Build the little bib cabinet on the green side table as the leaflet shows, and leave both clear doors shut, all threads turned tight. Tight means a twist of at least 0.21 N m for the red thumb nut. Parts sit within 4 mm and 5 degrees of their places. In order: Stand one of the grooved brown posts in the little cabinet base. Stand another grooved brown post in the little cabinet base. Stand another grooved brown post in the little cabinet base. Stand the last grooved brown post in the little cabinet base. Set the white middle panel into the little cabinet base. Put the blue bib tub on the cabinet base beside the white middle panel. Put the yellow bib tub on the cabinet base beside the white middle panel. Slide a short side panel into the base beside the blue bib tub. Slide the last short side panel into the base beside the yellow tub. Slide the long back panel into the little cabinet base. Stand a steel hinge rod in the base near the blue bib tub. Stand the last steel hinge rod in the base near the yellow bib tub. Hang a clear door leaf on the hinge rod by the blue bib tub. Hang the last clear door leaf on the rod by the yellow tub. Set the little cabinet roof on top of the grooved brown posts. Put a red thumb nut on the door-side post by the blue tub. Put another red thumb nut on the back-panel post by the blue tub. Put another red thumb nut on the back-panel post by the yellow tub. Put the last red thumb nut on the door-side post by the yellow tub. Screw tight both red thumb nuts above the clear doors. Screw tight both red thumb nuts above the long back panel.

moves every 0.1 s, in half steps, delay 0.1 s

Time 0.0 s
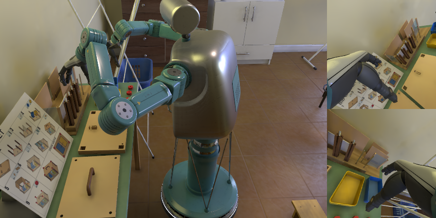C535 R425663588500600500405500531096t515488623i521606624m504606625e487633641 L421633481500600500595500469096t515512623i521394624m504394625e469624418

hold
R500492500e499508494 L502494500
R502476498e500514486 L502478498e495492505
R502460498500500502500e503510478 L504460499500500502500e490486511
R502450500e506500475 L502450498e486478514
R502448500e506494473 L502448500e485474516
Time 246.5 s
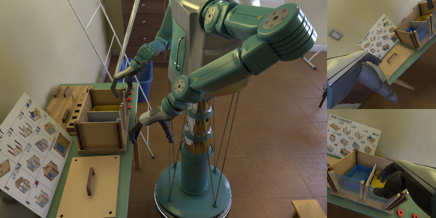C535 R453670522495590458400498508026t515526624i524567625m507567625e501637610 L494648419500600500600500497096t515512623i523394624m506394625e569553396

R505484531500492502500 L473520504500498500500t500493501i501511501m500508500
R509472556499486504500 L448538508500496500500t500488501i500514501m500512500
R512466577499482506500 L427554511500496500500t500487501i500512500m500512500
R514468593499478508500e502416620 L415564513500496500500i500511500m500512500
R515478599499476508500e505392624 L411566514500494500500t500495499i500511500m500512500
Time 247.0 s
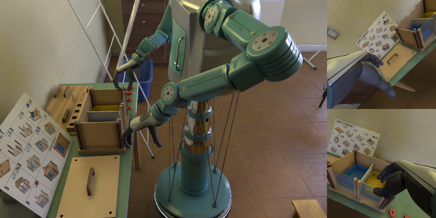C535 R455664535496590457400494497026t515526624i524567625m507567625e502625631 L482657421500600500600500499075t515499626i524411626m506407625e560573393

R516492604499476508500e512378615 L409566514500494500500t500497498i500511500m500512500
R516504606499476508500 L407568514498494502500t500492499i500511500m500512500
R518508608499476508500 L407568514498494502500t500490500i500505500m500510500
R516508606499476508500 L411566512t500489500i500504500m500505500
R514508589499480506500 L422558510500496502500t500499500m500501500
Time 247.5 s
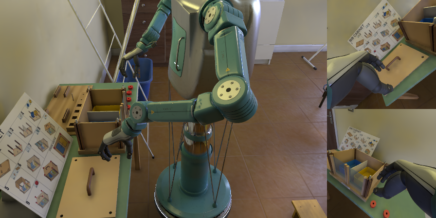C535 R459663560498589455403487478026t515526624i524567625m507567625e505598652 L460673425501600500600499504051t515490624i524425626m506423625e546597397

R513508571499484504500 L434550508500496502500t500491499i499507499m500505499
R511508560500486502500 L440546507500496502500t500499500i500501500m500502500
R509506548500488502500 L434550508500496500500t500495500i500499500e437536541
R507504535500492502500 L428556509498496500500t500492499i500502499m500503499e430536550
R503502521 L442548507498496502500t501481496i499508498m500508497e442528546
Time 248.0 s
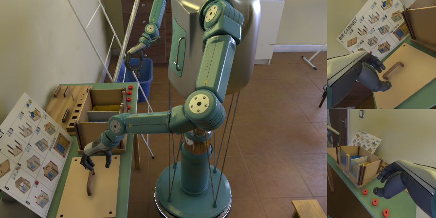C535 R462665579502589455409483463026t515526624i524567625m507567625e502576657 L442687427501600501600499507040t515483624i524428625m506428625e530611408

L465532505t500499500i500498500m500499500e467518531
L486514502
Lt499509502i501494501
hold
L500500498
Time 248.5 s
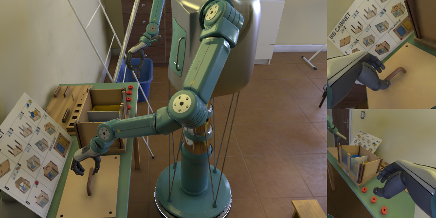C535 R463665582502589455409483462026t515526624i524567625m507567625e500573657 L433695429500600500600500509036t515479624i524427625m506427625e521616415

hold
hold
hold
L500508500
L500518500
L498530502500498500500
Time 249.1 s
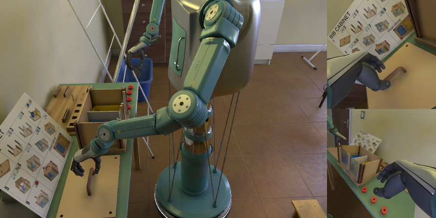C535 R463665582502589455409483462026t515526624i524567625m507567625e500573657 L433696428500600500600500509037t515479624i524427625m506427625e521616415

L498536500t500496500i500502500m500502500
L500532500t500494500i500504500m500504500
L500524500i500504500m500504500
L500512500502500500500t500495500i500504500m500504500
Lt500496500i500504500m500504500
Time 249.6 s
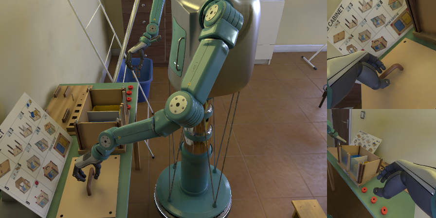C535 R463665582502589455409483462026t515526624i524567625m507567625e500573657 L433703429500600500600500510028t515474624i524431625m506431625e519619419

Lt500496500i500504500m500504500
Lt500496500i500504500m500504500
Lt500496500i500504500m500504500
Lt500496500i500504500m500504500
Lt500496500i500504500m500504500
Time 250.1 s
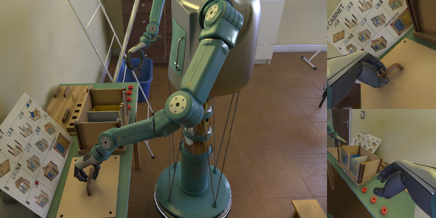C535 R463665582502589455409483462026t515526624i524567625m507567625e500573657 L433703428500600501600500510015t515467624i524437625m506438625e519619420

Lt500496500i500504500m500504500
Lt500496500i500505500m500502500
Lt500497499i500501500
Lt501491497i499503499m500503498
Lt501486495i498506498m500506497
Lt501485494i498507497m500507496
Lt501485495i499508497m500508497
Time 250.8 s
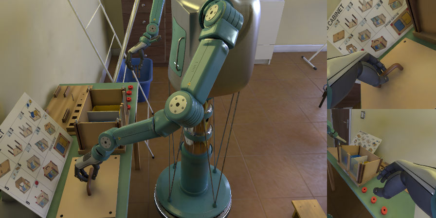C535 R463665582502589455409483462026t515526624i524567625m507567625e500573657 L433703428500600501600500510009t515464624i523440625m506440625e519619420

L500498500
L500488500
L500474500
L498450500
L498430500
L498420500
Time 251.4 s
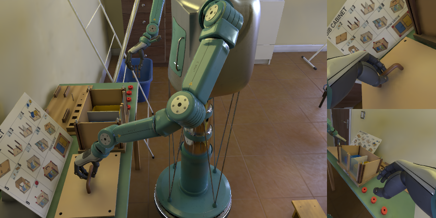C535 R463665582502589455409483462026t515526624i524567625m507567625e500573657 L433698428500600500600500510009t515464624i524440625m507440625e520617417

L500420500
L498418500
L498418500
L500418502e502464474
L500418502e502462476
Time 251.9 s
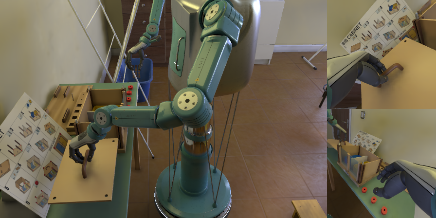C535 R463665582502589455409483462026t515526624i524567625m507567625e500573657 L432675428500600500600500510009t515464624i524440625m507440625e524608407

L500420500e501466478
L499422504e499470484
L499432520498500500500
L497444542496500499500
L499466573496502499500
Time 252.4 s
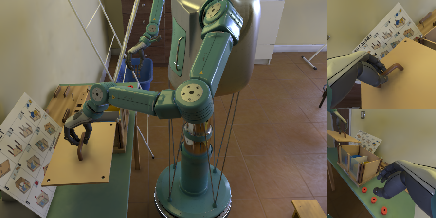C535 R463665581502589455409483462026t515526624i524567625m507567625e500573657 L433656431500600499600500510009t515464624i524440625m507440625e523601404

L497480595494502499500
L498492607492502499500
L497492609492502499500
L499492609492502499500e441522552
L499492611492502499500e440518559
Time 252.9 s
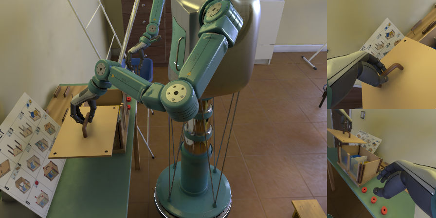C535 R463665582502589455409483462026t515526624i524567625m507567625e500573657 L432652454501600494600500508009t515464624i524440625m507440625e513607412

L499492611492502499500e441518568
L499490611492502501500e442516576
L499492611492502501500e445514580
L497492611494502499500e446508587
L497492609494502499500e451504592
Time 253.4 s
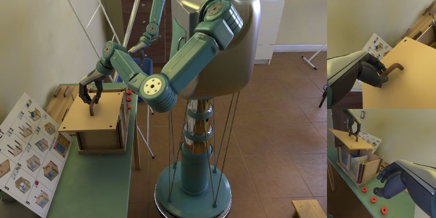C535 R463665582502589455409483462026t515526624i524567625m507567625e500573657 L432650486501599486600500507009t515464624i524440625m507440625e495612436

L499492607492502501500e457500594
L498494601492502501500t502485495e463496591
L499498587494502499500e473496581
L501502559e485498554
L501502531
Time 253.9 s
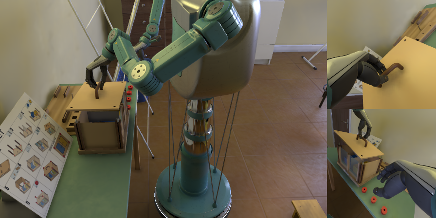C535 R463665582502589455409483462026t515526624i524567625m507567625e500573657 L432649511502598480600500505009t516464624i524440625m507440625e487611457

L500502510500500502500
hold
hold
hold
hold
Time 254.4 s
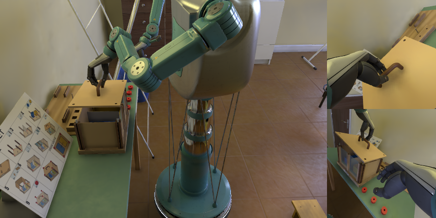C535 R463665582502589455409483462026t515526624i524567625m507567625e500573657 L432650514501598479600500505009t516464624i524440625m507440625e487611459

hold
hold
L500502500492500499500
L500506500488500498500
L500506500490500498500
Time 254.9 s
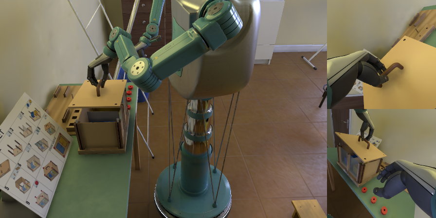C535 R463665582502589455409483462026t515526624i524567625m507567625e500573657 L432650513501597476600500505009t516464624i524440625m507440625e486611460

L500506500
L501506496
L501504494
L501502494
L501504494502500500500
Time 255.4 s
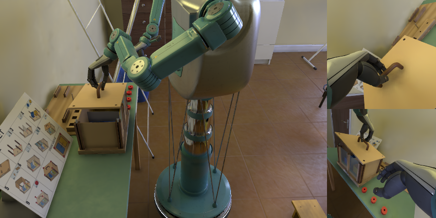C535 R463665582502589455409483462026t515526624i524567625m507567625e500573657 L432652512502596473600500505009t516464624i524440625m507440625e487611460

L502512488510500500500
L500522484520498501500
L501526482524500502500
L502524486522500501500
L502520490518500501500
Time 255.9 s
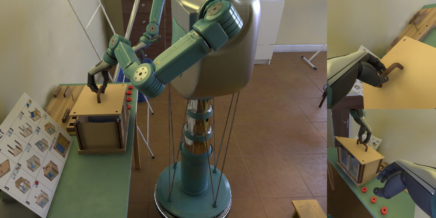C535 R463665582502589455409483462026t515526624i524567625m507567625e500573657 L432657509501599487600500505009t516464624i524440625m507440625e492616452

L501516494514500500500
L501508496508500501500i499507498m499508496
hold
hold
hold
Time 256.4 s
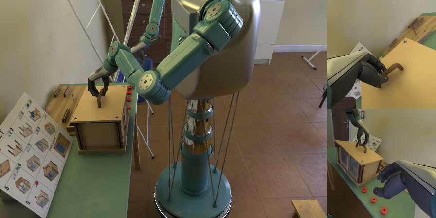C535 R463665582502589455409483462026t515526624i524567625m507567625e500573657 L432660509501600496600500505009t516464624i524440625m507440625e494618449

hold
L500498500504500501500
L500498500506498503500
L500498500508498503500
L500498500508498503500
hold
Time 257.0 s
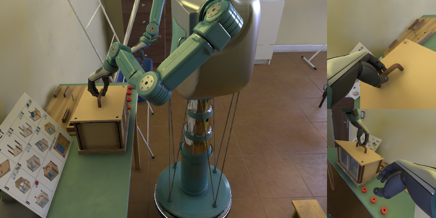C535 R463665582502589455409483462026t515526624i524567625m507567625e500573657 L432660509499600499600501506009t516464624i525440625m507440625e495618448

hold
hold
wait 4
L500488500
L500478500
L499470504498500502500e486484500
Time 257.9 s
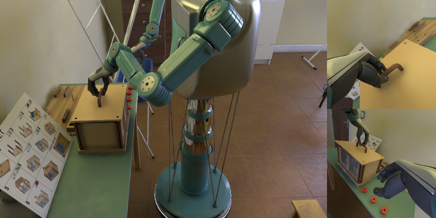C535 R463665582502589455409483462026t515526624i524567625m507567625e500573657 L432659509499600501600501507009t516464624i525440625m507440625e496619447

L501468508492500501500
L500468516486502500500
L499470520482502501500
L499474520482500501500
L500478516486500502500
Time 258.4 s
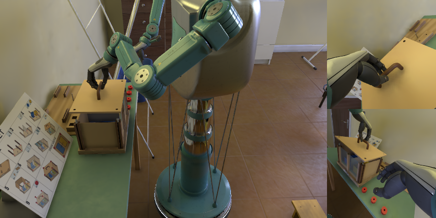C535 R463665582502589455409483462026t515526624i524567625m507567625e500573657 L432651512498599490600503506009t516464624i525440625m507440625e491614451

L501488508492500501500
hold
hold
hold
hold
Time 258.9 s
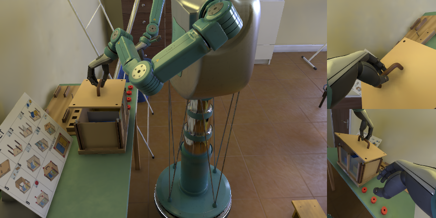C535 R463665582502589455409483462026t515526624i524567625m507567625e500573657 L432649513497599485600504506009t516464624i525440625m507440625e488613455

hold
hold
L500498502496502497500
L500498502493502495500
L499498504491502495500
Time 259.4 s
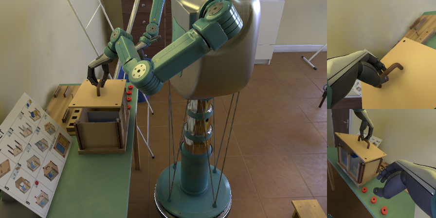C535 R463665582502589455409483462026t515526624i524567625m507567625e500573657 L432649513498599483600503505009t516464624i525440625m507440625e488612456

L500500502491502495500
hold
hold
hold
hold
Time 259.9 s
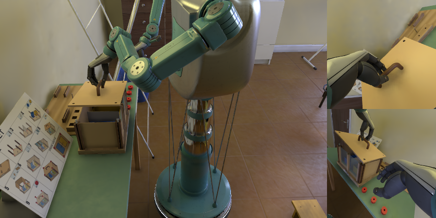C535 R463665582502589455409483462026t515526624i524567625m507567625e500573657 L432650513501598479600500504009t516464624i525440625m507440625e487611458

hold
hold
hold
L500502500498498500500
L500506500
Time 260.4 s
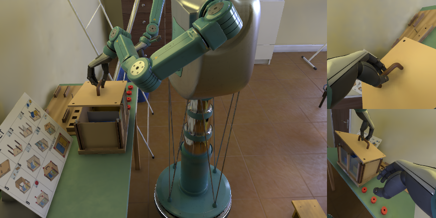C535 R463665582502589455409483462026t515526624i524567625m507567625e500573657 L432650513501598478600500504009t516464624i525440625m507440625e487611458

L500508500498500500500
L500508500
L500506498
L501504496
L501502494
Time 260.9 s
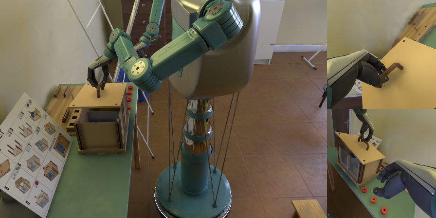C535 R463665582502589455409483462026t515526624i524567625m507567625e500573657 L432652513501597477600500504009t516464624i525440625m507440625e487612459

L501504492
L500512488510500502500
L500522484520500501500
L503526482524500502500
L502524484522500501500
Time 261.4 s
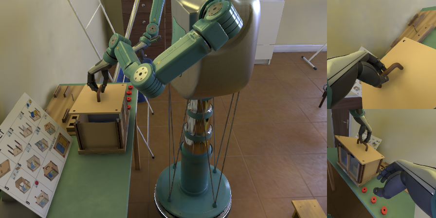C535 R463665582502589455409483462026t515526624i524567625m507567625e500573657 L432656510501599486600500504009t516464624i525440625m507440625e490614454

L502520490518500501500
L499516494514500500500
L500508498508500501500
L500502498504500501500
L500498500
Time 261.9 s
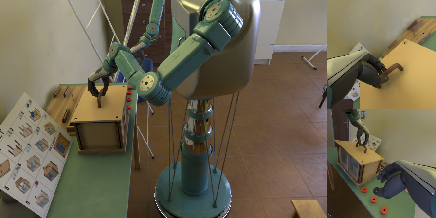C535 R463665582502589455409483462026t515526624i524567625m507567625e500573657 L432660509500600500600500504009t516464624i525440625m507440625e495618447

hold
hold
L500498500502498502500
L500498500506498503500
L500498498508500503500
L502498498506500503500
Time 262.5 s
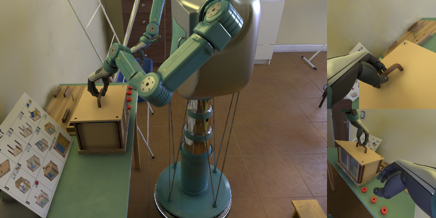C535 R463665582502589455409483462026t515526624i524567625m507567625e500573657 L432660509499600502600501505009t516464624i525440625m506440625e496619447

Lt501486495i498508497m499507497
hold
L500498500502500500500
hold
L500498500
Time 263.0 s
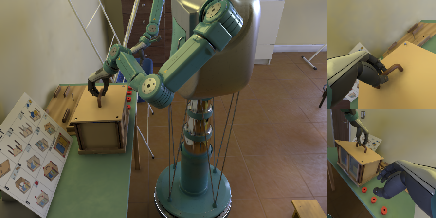C535 R463665582502589455409483462026t515526624i524567625m507567625e500573657 L432660509498600505600502505009t516464624i524440625m506440625e497619445

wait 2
L500490500e492492497
L500480500
L499470504496500501500
L499466508492500501500
L500466516486500502500
